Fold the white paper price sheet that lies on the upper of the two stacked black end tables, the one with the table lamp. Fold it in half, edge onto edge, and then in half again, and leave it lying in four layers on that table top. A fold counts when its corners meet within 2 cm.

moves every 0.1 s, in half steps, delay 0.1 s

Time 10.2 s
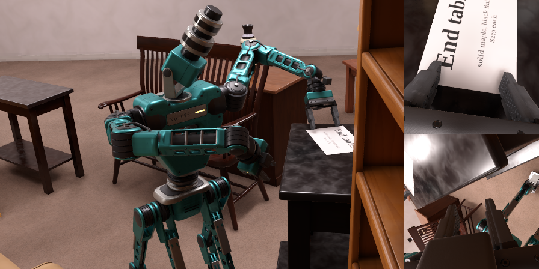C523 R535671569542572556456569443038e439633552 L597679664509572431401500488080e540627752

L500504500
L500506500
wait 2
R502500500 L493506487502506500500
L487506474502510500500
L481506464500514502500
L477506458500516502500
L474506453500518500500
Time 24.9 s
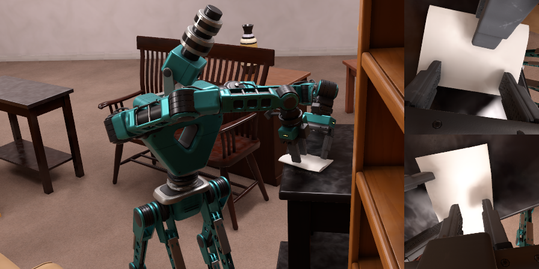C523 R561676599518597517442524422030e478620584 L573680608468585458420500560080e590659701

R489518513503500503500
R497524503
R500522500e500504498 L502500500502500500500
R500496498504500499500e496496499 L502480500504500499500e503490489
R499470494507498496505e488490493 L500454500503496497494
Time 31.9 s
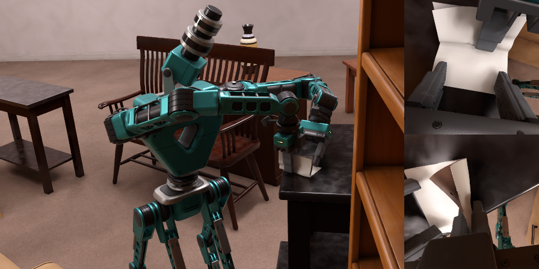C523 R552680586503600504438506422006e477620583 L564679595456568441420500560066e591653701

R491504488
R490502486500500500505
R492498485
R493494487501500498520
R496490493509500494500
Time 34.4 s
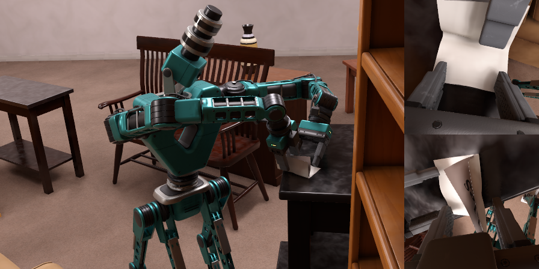C523 R553672587525592531443540428056e466621570 L564679595456568441420500560066e591653700

R513494519507500494500
R515498517509500494500
R515498517507500494500
R515498517507500494500
R513500517
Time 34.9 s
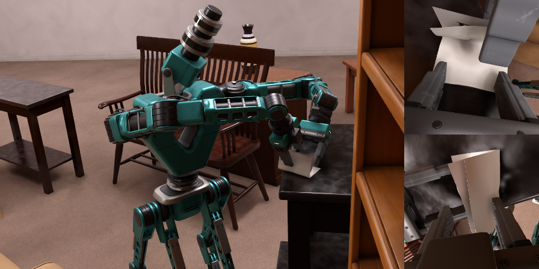C523 R557671592529588537445547431056e467622570 L564679595456568441420500560066e591653700

R512504515503500497500
R514508515
R512510515 L502504501
R512510514 L506500507
R509512510499500502500 L509496512505500497504
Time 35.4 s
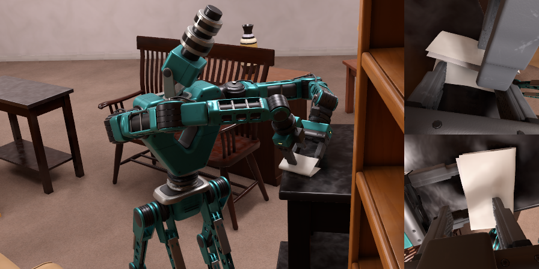C523 R561673597531587539446550432056e470624572 L565679596456568441420500560066e591653701

R506512509497500503500 L516492521509500494500
R506512507495500503494 L521488528512500491508
R505512505495500503500 L522484530514500488500
R503512505497500503500 L521480526514500488500
R502512501497500503500e505494511 L514464515512500491500
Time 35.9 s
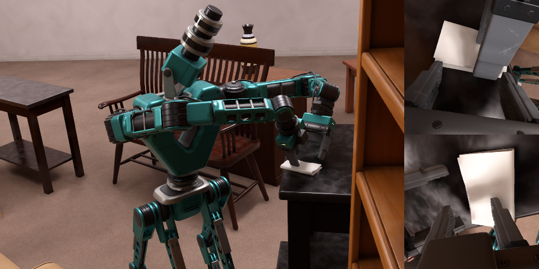C523 R562676599528589536445546430050e473625575 L570676603463578449420500560076e590651702

R502510500e504494509 L503450505509500494500
R500504502498500500500e503498503 L500466502505500497500
L500488500
hold
hold
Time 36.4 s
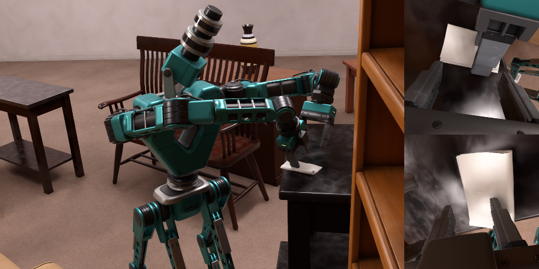C523 R562677599527590534444544429050e474624576 L571668604465581453420500560076e591649699

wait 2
R497502497500500500486 L488496486495504503494
R497504495 L479490472491508506500e502496483
R496506493 L470500464492504508500e503496481
R497504495 L470514462493502506500
R498502499 L480534476
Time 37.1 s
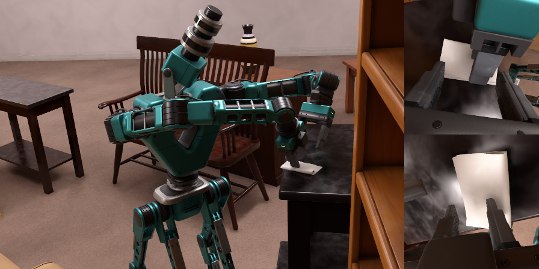C523 R561678598527590534444544429036e473624575 L566668598460577450422500562070e592649694

R500502500500500500495 L492548492
R500500500 L500548498
R500498500500500502488 L502542500501498498500
R499484494495502505500 L500526500
R499472488487502507487 L500508500500500500500
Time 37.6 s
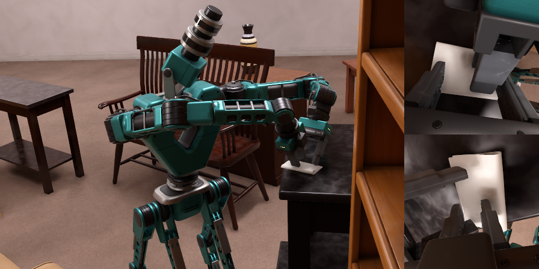C523 R561678597526590534444543429019e473624576 L564679595460577450422500562070e592652695

R508478467481502507500 L500504502500500500497
R517494446479504505497 L500504500500500500490
R522500439478504503500 L500504500502500500490
R521504445480504501500 L500504500502500500505
R514516467485502498500 L500504500500500500509
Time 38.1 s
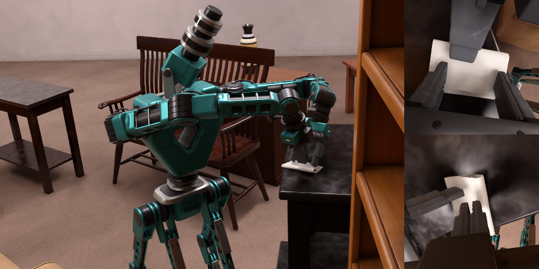C523 R564674587522596518440528425005e478623582 L564679595460576450422500562061e592652695

R508528490489502499500
R504528499494502500500 L500498500
R503524503496500499500 L500492500
R503518503
R500512502498500500497
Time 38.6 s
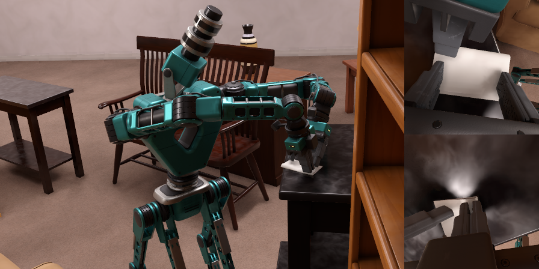C523 R566680583524597508439522424005e480625583 L564679595460576450422500562073e592652695

L500506500
R500504502 L500512500
R500486502502500500506
R497468505506500500500
R488474509507498504500 L506504499502500500500
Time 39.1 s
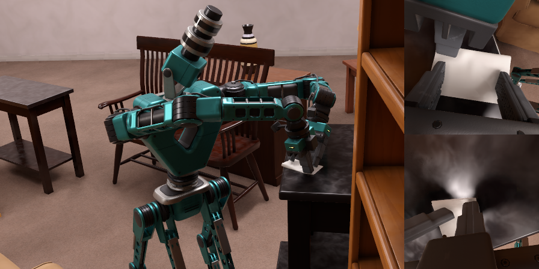C523 R566679584524597509439522424000e480624584 L564679595460576449422500562070e592652695

R480490519506498507500 L512504497503500497500
R475498531506498509500 L517504496505500497500
R470500536509496510500e489482497 L521504495505500497500
R473500532508498508500 L521504495505500497500
R481502523506498507500 L519504495503500497500
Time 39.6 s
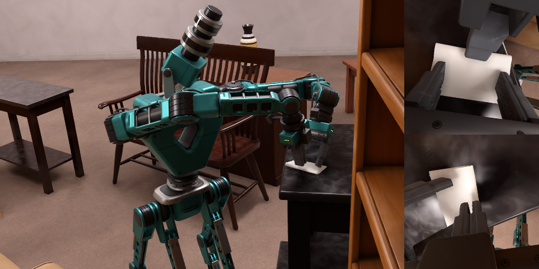C523 R561676590517597515439523424005e478621583 L567679594461578452422500563070e592652693

R489512515
R496522509499500502500 L506504500
R501526504
R502526501499500502500
R500518500
